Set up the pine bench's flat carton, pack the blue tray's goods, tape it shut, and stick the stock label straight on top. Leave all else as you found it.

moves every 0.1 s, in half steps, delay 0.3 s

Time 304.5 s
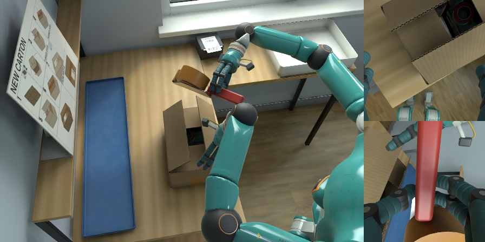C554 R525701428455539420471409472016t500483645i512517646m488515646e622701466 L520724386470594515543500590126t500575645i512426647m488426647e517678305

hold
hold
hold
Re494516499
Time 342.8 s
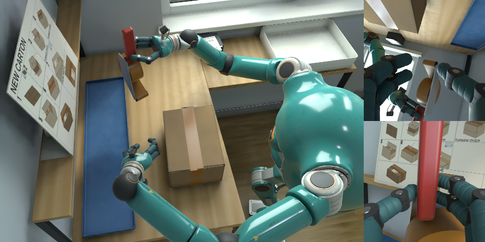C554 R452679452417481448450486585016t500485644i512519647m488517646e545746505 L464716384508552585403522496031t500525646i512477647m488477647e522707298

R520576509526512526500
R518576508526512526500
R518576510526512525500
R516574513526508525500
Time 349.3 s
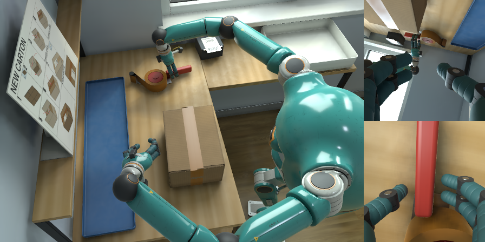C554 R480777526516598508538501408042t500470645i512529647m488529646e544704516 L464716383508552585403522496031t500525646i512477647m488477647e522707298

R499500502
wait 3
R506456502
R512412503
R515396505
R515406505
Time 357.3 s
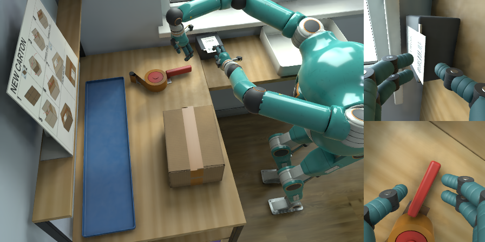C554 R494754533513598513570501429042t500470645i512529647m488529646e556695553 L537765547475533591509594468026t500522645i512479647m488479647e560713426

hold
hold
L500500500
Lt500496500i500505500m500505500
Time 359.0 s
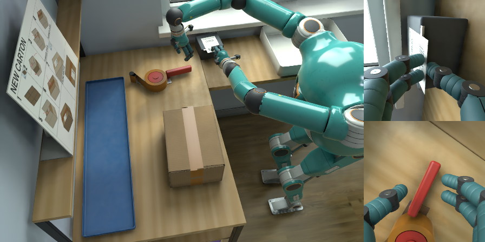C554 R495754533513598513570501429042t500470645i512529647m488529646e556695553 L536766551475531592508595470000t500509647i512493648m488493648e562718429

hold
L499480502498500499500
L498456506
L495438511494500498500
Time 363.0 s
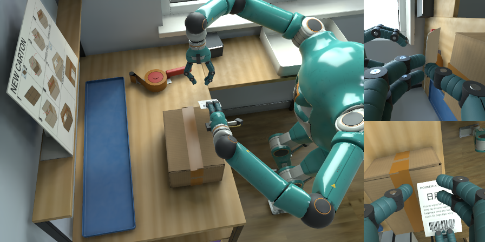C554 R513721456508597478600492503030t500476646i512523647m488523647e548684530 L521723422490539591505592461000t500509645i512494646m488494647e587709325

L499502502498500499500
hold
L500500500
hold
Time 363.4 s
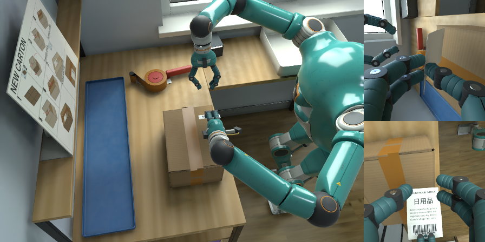C554 R516720452509597476599493508030t500476646i512523647m488523647e548683528 L520722415493547588504588453000t500509645i512494646m488494647e587705325

R497512488503498499500 L498520495500498500500
R493536466506496501500 L495554482500492500500
R493550451508496501500 L494572473496490500500
R494548449507496503500 L496568470489492500500
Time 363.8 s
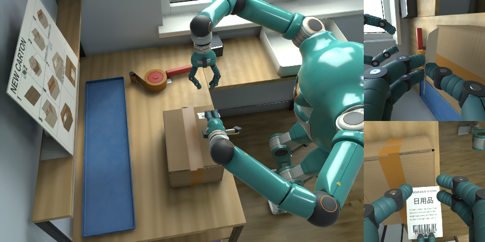C554 R516720452509597476599493508030t500476646i512523647m488523647e548683528 L520722415493547588504588453000t500509645i512494646m488494647e587705325

R499540458506496502500 L500552476479496498500
R502534466504498502500 L502540481474498495500
R502530470 L502532481469498495500
R504528471504500502500 L502532479469500495500
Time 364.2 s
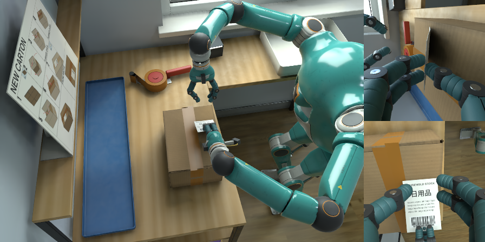C554 R515731441509598483599493512030t500476646i512523647m488523647e544687516 L519737409488554583508584446000t500509645i512494646m488494647e590708323

R503522477 L500522485476500496500
L500510491
hold
hold
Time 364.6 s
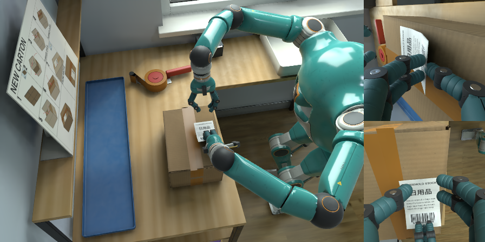C554 R515737435508599485599494512030t500476646i512523647m488523647e543689510 L519744405490571570510571430000t500509645i512493646m488494647e589705324

R501500498 L500500500
hold
hold
hold
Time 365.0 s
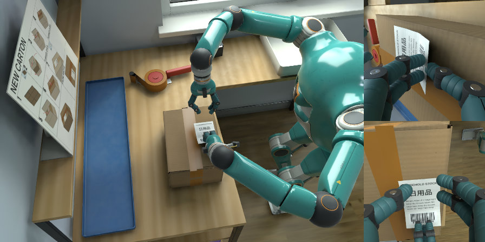C554 R515737435508599485599494512030t500476646i512523647m488523647e543689510 L519745405490571569511570429000t500509645i512493646m488493647e588704324

R496528474504500502500
R496554450506500502500
R497558457506500502500
R498542480
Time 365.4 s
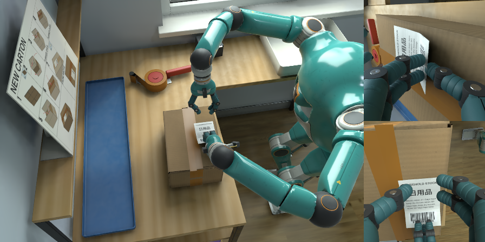C554 R515739433507599486599494512030t500476646i512523647m488523647e543690508 L519744405490572569511570429000t500509645i512493646m488493647e588704324

R500522496
hold
Rt500498501
hold
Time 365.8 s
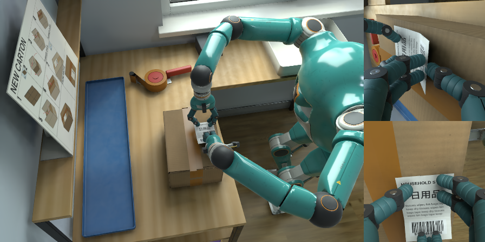C554 R514747427506599488599496511029t500477645i512523647m488523647e543694501 L519744405490571569511570429000t500509645i512493646m488493647e588704324

R502508496
R504496471
R508486447t500497501
R507496455
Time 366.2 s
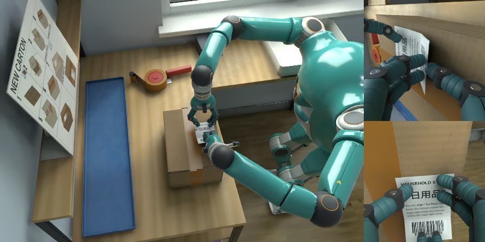C554 R514747427505599488599496511029t500477645i512523647m488523647e543694502 L519745405490571569511570429000t500509645i512493646m488493647e588704324

R502516479t500500499
R499520497t500501500
L500500500
hold
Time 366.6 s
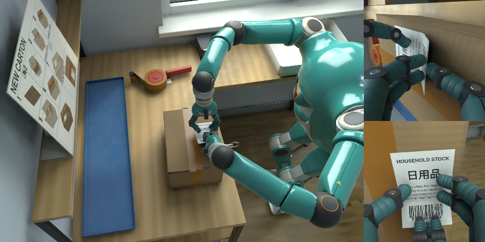C554 R515747418506599488599495511030t500475645i512523647m488523647e544694493 L519745405490571569511570429000t500509645i512494646m488493647e588704324

hold
hold
hold
hold
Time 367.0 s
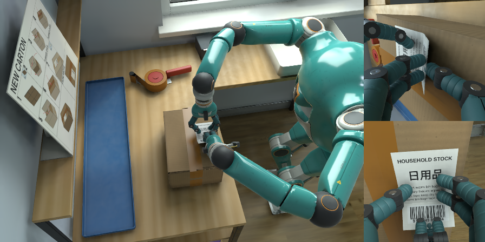C554 R515747418505599488599496511030t500476645i512523647m488523647e544694493 L519745405490571569511570429000t500509645i512494646m488493647e588704324

Rt500499501 Lt500499500
L499498502i500501500m500501500
L499494506t500501500i500499500m500499500
Lt500502500i500498500m500498500
Lt500503500i500497500m500497500
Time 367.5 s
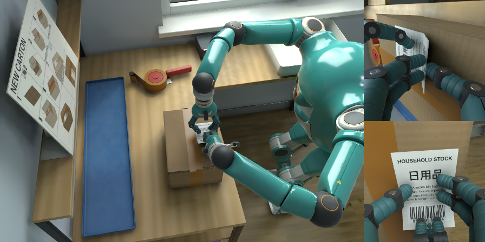C554 R515747418505599488599496511029t500476645i512523647m488523647e544694493 L519745405490571569511570429000t500509645i512494646m488493647e588704324

Lt500505500i500495500m500495500
Lt500510500i500491500m500489500
Rt500498501 Lt500516500i500487501m500486500
Lt500516500i500489501
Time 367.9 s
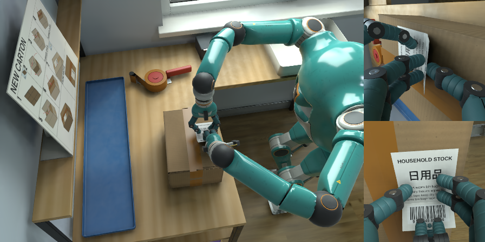C554 R515747418505599488599496511029t500476645i512523647m488523647e544694493 L519744405490572569511570429003t500511645i512492646m488491647e588704324

Lt500512499
Lt500509500
Li500498500
L500500485
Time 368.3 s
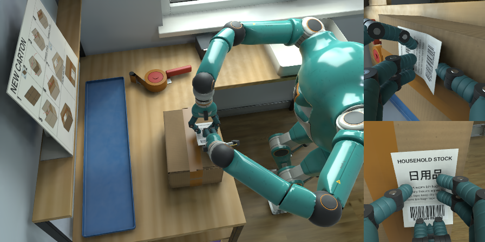C554 R515747418505599488599496511030t500476645i512523647m488523647e544694493 L519744406490571569511570430029t500525645i512480647m488478647e588704325

L502498475
L503496462t500505501
L502494455
Rt500497502 L503494449t500503501
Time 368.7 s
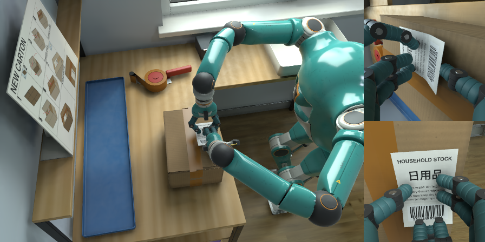C554 R515747418505599487599496512029t500476645i512523647m488523647e544694493 L519743405490571570510570430033t500527644i512477647m488477647e589704324

L504494451
Rt500496502 L504498471t500495501
Lt500494500
Lt500494500
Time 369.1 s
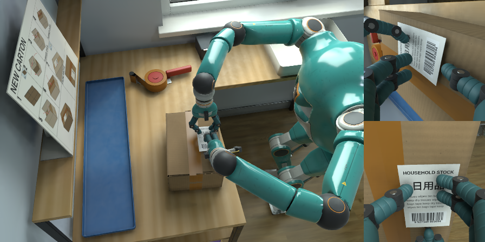C554 R515747418505599488599496512029t500477645i512523647m488523647e544694493 L520742396489571569511570430037t500531646i512477647m488477647e593703321

hold
Rt500495501
hold
hold
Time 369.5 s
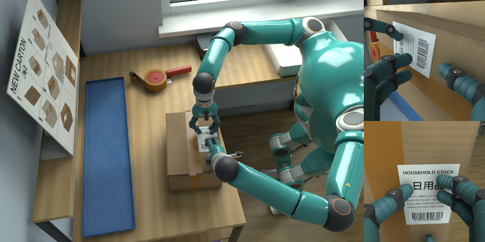C554 R515747418505599487599496512029t500477646i512523647m488523647e544694493 L520742394490571569511570429032t500526646i512477647m488477647e594703321

Rt500495501
hold
Rt500494501
hold
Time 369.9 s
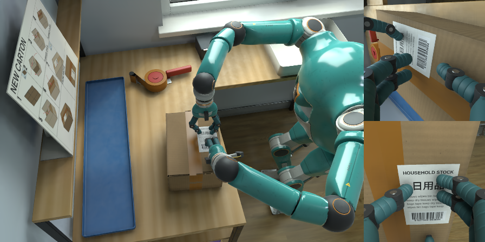C554 R516747418505599487599496512029t500477645i512523647m488523647e544694493 L520742394490571569511570429031t500524646i512477647m488477647e594703321

hold
R501500487 L500484459
R506488470i500501500 L504466421
R510482456506500501500t500496502 L506458411
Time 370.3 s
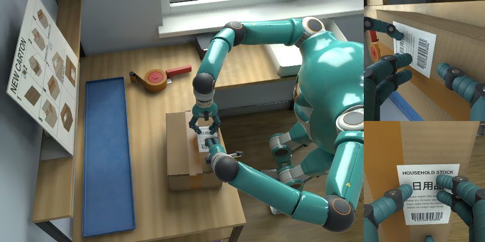C554 R516747418505599488599496512029t500476645i512522646m488523647e544694493 L520742394490571569511570429031t500524646i512477647m488477647e594703321

R509486454514500504500t500502500 L508458423
R508502457517500507500t500504499 L505462448
R506514466517498507500 L503474473
R504504467t500503499 L500486489
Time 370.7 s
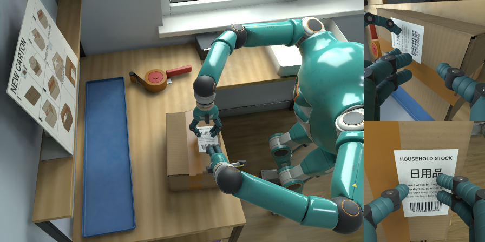C554 R517745412505599491599496511035t500471647i512523646m488523647e547692481 L521735378489571569511570430031t500524646i512477647m488477647e600699318

R502488466
R501502477
R503524488
R500522496
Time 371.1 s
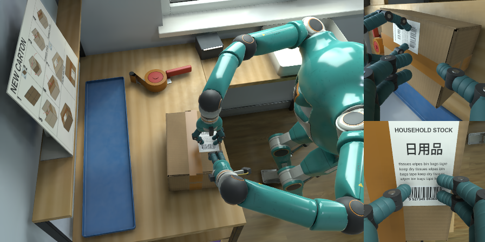C554 R518746404502600500599498512031t500475645i512523646m488523647e553692468 L522730373489571569510570430031t500524646i512477647m488477647e601698318

R500508500
hold
hold
hold
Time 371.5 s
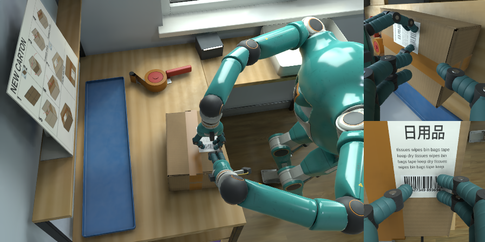C554 R518748401502600500599498512030t500476645i512523646m488523647e554694466 L522730373490571569510570429031t500524646i512477647m488477647e601698318

R498468514t500494501i500504500m500505500 L501498498t500503500i500497500m500497500
R495428531498500499500t500484501i500513500m500515500 L501494494t500512500i500488500m500488500
R494408543494502498500t500478500i500521500m500522500 L501482487t500520500i500480500m500481500
R496410550491502496500t500480500i500521500m500521500 L502476479t500521499i500478499m500479499
R493412551491500496500m500513500 L502472475
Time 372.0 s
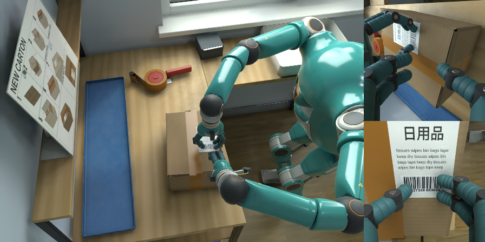C554 R518743403502600500599498512035t500473646i512525647m488525647e553690470 L522730373490571569511570430033t500526646i512476647m488475647e601698318

R493414551491500496500 L502472475
R493414551489500495500 L504472476t500503500i500497500m500496500
R494420548492500494500 L503474477
R496452529495500496500 L502484486
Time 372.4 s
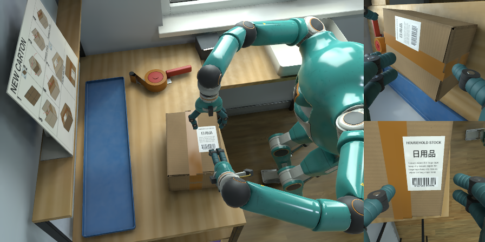C554 R517726413503600494599497511076t500453646i512545647m488546647e550682480 L522725369489571569510570430074t500546645i512455647m488456647e602697318

R498484510
hold
R500502500
hold
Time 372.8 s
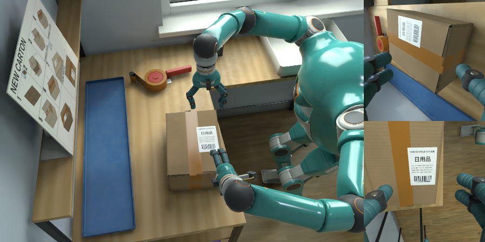C554 R516710422506599488599495512080t500451646i512548647m488547647e550676489 L523720364489571569510570429080t500549645i512452646m488452647e602695318

hold
hold
hold
hold
